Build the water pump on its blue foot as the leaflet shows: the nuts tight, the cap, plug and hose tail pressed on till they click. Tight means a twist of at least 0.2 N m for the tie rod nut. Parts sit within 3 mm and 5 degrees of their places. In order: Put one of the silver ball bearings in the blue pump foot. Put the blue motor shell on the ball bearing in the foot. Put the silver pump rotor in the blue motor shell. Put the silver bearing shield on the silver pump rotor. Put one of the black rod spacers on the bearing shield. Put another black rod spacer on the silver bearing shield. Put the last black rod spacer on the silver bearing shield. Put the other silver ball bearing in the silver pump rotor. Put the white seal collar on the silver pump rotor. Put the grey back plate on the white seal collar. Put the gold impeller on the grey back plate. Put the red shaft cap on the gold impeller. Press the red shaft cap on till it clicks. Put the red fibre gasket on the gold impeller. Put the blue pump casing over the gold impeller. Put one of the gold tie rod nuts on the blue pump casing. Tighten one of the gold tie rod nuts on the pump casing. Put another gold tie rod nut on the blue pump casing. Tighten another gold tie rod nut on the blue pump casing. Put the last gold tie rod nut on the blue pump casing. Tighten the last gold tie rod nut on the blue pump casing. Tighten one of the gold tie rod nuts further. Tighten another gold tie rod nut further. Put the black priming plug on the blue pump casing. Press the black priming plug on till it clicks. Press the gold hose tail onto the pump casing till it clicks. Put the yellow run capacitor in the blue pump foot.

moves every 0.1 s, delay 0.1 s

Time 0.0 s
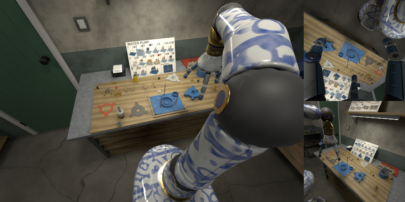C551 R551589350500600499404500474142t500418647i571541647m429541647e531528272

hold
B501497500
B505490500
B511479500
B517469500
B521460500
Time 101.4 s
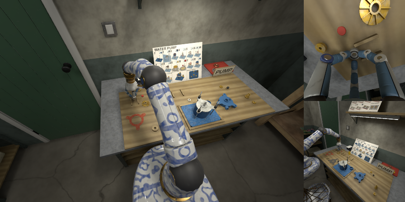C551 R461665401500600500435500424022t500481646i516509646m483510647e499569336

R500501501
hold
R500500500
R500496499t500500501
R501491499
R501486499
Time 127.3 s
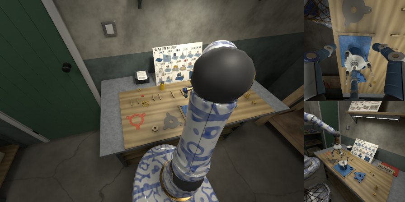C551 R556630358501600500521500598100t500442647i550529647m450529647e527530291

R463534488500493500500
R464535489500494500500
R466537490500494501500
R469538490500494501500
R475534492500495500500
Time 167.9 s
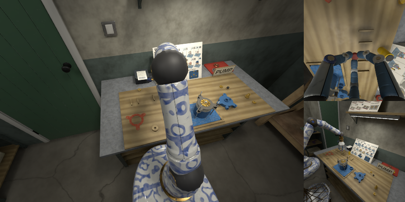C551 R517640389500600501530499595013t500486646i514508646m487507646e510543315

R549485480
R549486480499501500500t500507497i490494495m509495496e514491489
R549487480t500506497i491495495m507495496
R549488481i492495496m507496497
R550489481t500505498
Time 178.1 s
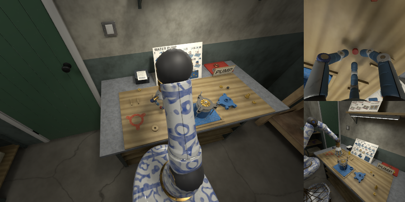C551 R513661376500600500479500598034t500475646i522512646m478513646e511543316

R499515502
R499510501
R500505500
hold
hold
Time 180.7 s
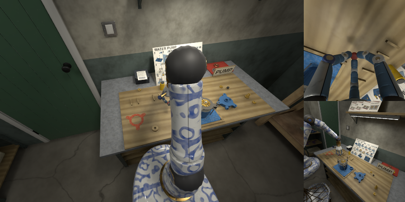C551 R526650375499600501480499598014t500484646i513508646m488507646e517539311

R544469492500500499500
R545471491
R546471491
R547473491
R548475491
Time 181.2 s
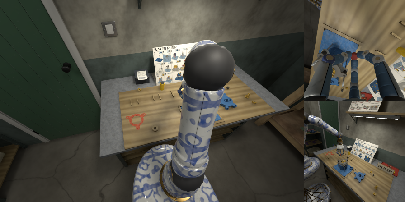C551 R551634370500600501479499598014t500484646i513508646m488507646e526534302

R549478491
R549482491
R545492492
R534506494499499499500t500509496i490493494m508494496
R521511496
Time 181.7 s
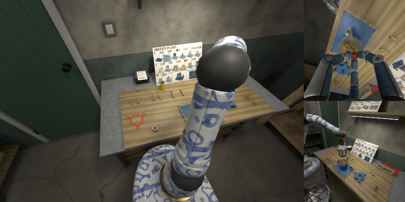C551 R576626366499600501479499598014t500484646i513508646m488507646e533534301

R509507498500500499500
hold
hold
hold
hold
hold
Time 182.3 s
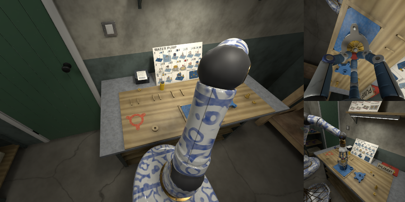C551 R579628365500600500479500598014t500484646i513508646m487506646e535535304

R499500501
hold
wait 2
R499508501498500498500
R498515503496500497500i491492495m509495495
R498515503497500498500
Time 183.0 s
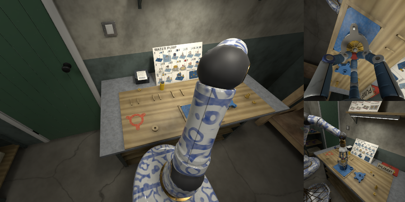C551 R579630365501600499479501598014t500484646i513508646m487506646e534536305

R499511501499500499500
R500508499
R500507499
R500505500
hold
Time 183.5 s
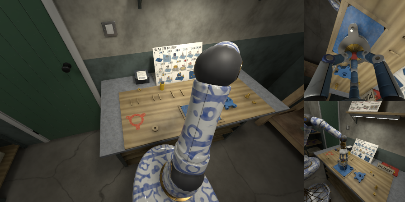C551 R579636366503600496479504598014t500484646i513507646m488507646e534538308

hold
Rt500507497i493495496m506496497
Rt500502499i497498499m502499499
Rt500499500i501500500m499500500
Rt500499500i501501500m499501500
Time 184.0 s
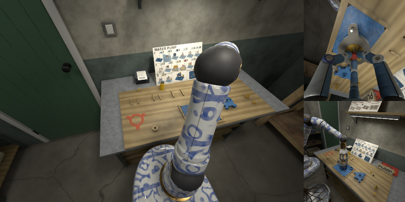C551 R579636366503600497479504598014t500484647i513507646m488507646e534538308

Rt500498500i502501500m499501500
Rt500498500i502501500m498501500
Rt500496500i504502500m497502500
Ri504502500
Rt500499500i504502501
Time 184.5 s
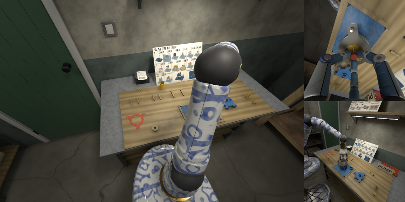C551 R579636366503600497479504598021t500480647i516509646m485508646e534538308

Ri504502501
R500498500
R501493499501500501500
R501488499502500502500i501501500m499501500
R501485498502500502500t500499500i499500500
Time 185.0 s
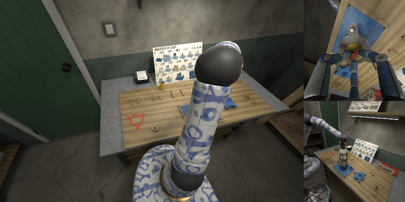C551 R579634366502600498479503598025t500479647i520511647m483509646e534537307

R501484498502500502500m498501500
R501489499
R500496500501500501500
hold
hold
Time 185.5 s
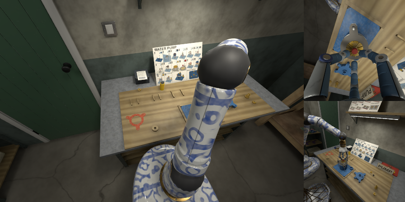C551 R579629365500600501479499598027t500478647i519511647m482510646e535536304

Rt500503500i498499500m502499500
Rt500505500i496498500m504498500
Rt500505500
Rt500505500i496497500m504498500
Rt500505500i496497500m504498500
Rt500505500i496497500
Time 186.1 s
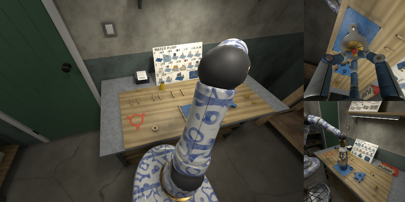C551 R579629365500600501479499598018t500484647i515509647m485509646e535536304

Rt500505500i495498500m504498500
Rt500505500i495498500m504498500
Rt500505500i495498500m504498500
Rt500505500i495497500m504498500
R500501500t500504500i495497500m504498500
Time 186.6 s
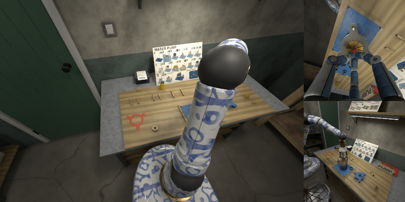C551 R579629365500600501479499598004t500492647i509505647m490506646e535536304

R500506500m504497500
R500511500t500503499m505497500
R500511500t500506497i494496496m505497497
R500509500i493495496
R500508499
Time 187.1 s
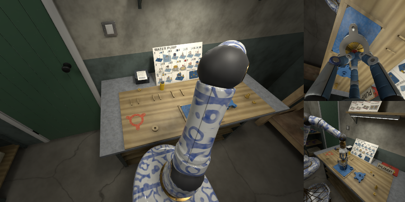C551 R579633365500600501479499598000t500493648i507504648m493504648e535536305

R500510500t500509496i490494494m508495495
R501513500
R501516501
hold
R500515501
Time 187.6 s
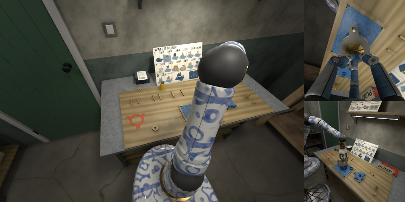C551 R580634366500600501479499598000t500494647i506505647m493505647e536537307

R500509501
R500501501
R500492501
R500484501
R500486500i490493494m509494495
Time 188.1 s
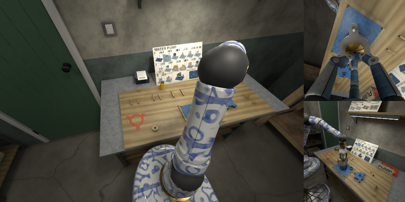C551 R579632365500600500479500598000t500495647i506505647m493505647e535536305

Rt500509495i489492493m510494494
Ri487491493m511493494
Rt500510494i486491492m512492493
R499498499i487491492
R494487499500497500500t500496499i500499497m499500498
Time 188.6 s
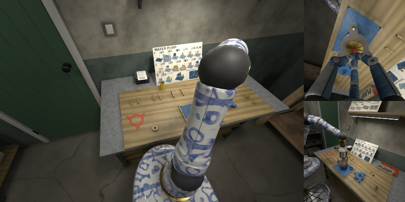C551 R579629365500600501479499598000t500494647i505504648m493504647e535536304

R485476498500494500500t500468503i526514502m474515503
R469479496500492500500t500450500i542523500m458524500
R454488495500491500500t500458500i542524500m459524500
R447498494499490500500t500474496m474515497
R445505493499490500500t500490498
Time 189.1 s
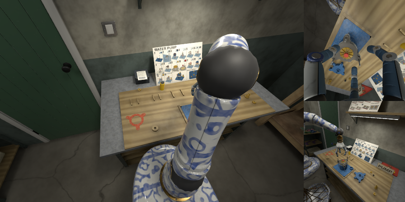C551 R564621363500600501466499594086t500448648i543525649m456526648e531532295

R447511494500490501500
R447514494500490501500
R448516494499490501500
R448517494500490501500
R448519494500490501500
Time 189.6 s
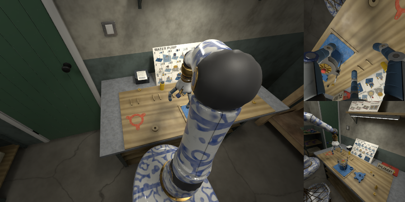C551 R535628360500600500449500586101t500441647i551529647m449529646e526529287

R448520494500490500500
R450521495500490500500
R450522494500490501500
R450523494500490501500
R451524494500489501500
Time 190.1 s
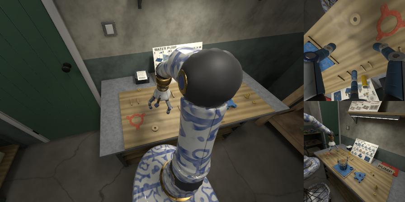C551 R507639356501600500434500575101t500441647i551529647m449529646e521530289

R451525494500489501500e479507516
R452526494500490501500
R453527495500490501500
R454528495500491501500
R462527496500494501500
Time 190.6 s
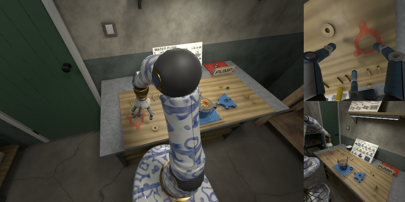C551 R481654353500600500420500561101t500441647i551529647m449529646e509535298

R472523497500497501500
R486513498
R496504500
hold
hold
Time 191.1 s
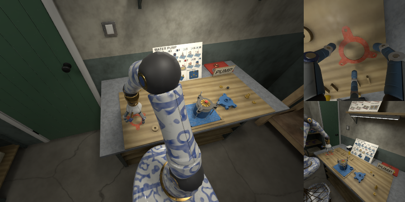C551 R471662351500600500418500557102t500441647i551529647m449529646e501539305

hold
hold
R501507501501500500500
R501514501
R501514501
R501510501
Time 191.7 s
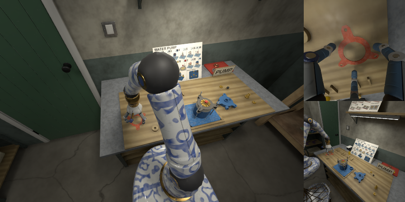C551 R471665352500600501418499557102t500441647i551529647m449529646e500540306

R501505500
R500502500
hold
R500501500500500499500
hold
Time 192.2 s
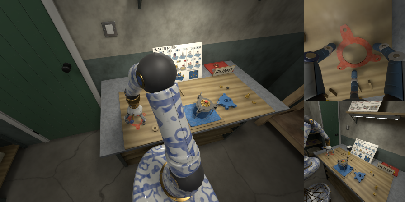C551 R471667352499600500418499557102t500441647i551529647m449529646e500542308

hold
Rt500505500i498499500m503498500
Rt500507500i496498500m505497500
hold
Rt500503500i496497500m505497500
Ri496497500m505497500
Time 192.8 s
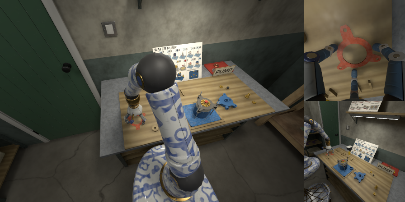C551 R472667352500600500418500557094t500446647i550529646m453527646e500542308

Ri495497500m505497500
Rt500502500m505497500
Rt500503500i495497500m504498500
Rt500504500i495497500m504498500
Rt500505500m504498500
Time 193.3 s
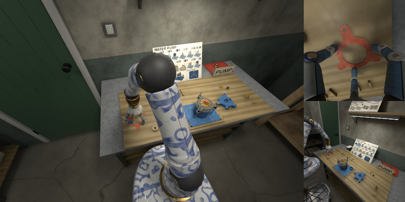C551 R472667352500600500418500557086t500447647i546527646m459523646e499542308

Rt500505500i495497500m504497500
Rt500499500m504497500
Ri495497500m504497500
Ri499500501m500500501
Rt500511499i488494499m511494498
Rt500521497i476487495m523487493
Rt500528494i467481490m532482487
hold
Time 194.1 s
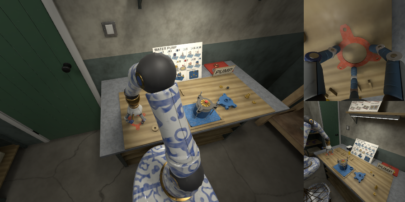C551 R471667352500600501418500557076t500454646i543523646m462521647e500542308

hold
R501499499
R501494499
R501484500500501500500
R504475500500504500500
R514466501500508500500
R524460502500511500500
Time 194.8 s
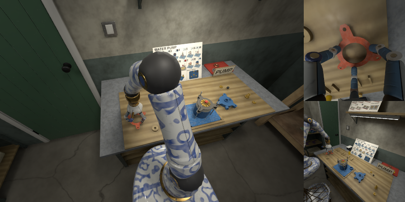C551 R472661352500600501420500559076t500454646i544523646m462521647e502539304

R534461502500512500500
R541466502500513500500
R545470503499513499500
R547473504499513499500
R548476504500513499500
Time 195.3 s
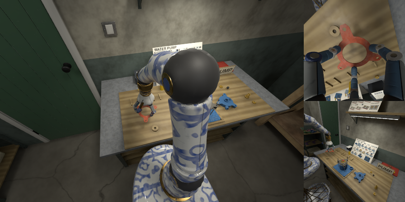C551 R491641353500600501435499576076t500454646i544523646m462521647e515531291

R549478503500513499500
R550480503499513499500
R551482504499513500500
R551483504500513500500
R551484504500513499500
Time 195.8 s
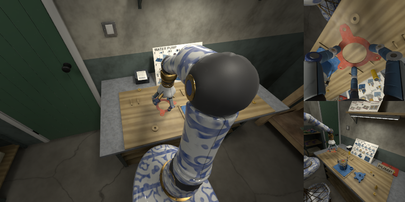C551 R518630355500600500455499590076t500454646i544523646m462521647e523529283

R552485504500513499500
R552487504500513499500
R552489503500513499500
R553490504500513499500
R554493504500513499500
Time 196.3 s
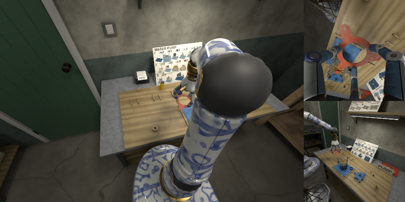C551 R545622358500600501479499598076t500454646i544523646m462521647e527529284

R554495504500513499500
R553499504500513499500
R551503504500511499500
R540511503500507499500
R527517502500504499500
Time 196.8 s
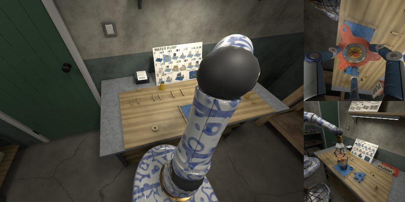C551 R574620360500600500502500600076t500454646i544523646m462521647e531532296

R514512501
R504504500
hold
hold
R498501505501501500500
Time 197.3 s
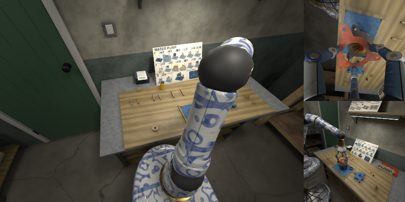C551 R582625361501600500506500600076t500454646i544523646m462521647e534534301

R496503510
R495504512501501500500
R495504511501502500500
R497506507
R500508503
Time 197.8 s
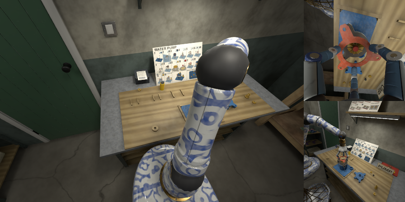C551 R580627365501600502508498600076t500454646i544523646m462521647e533535303

R501508500
R500506499
Re497502503
R500501500
hold
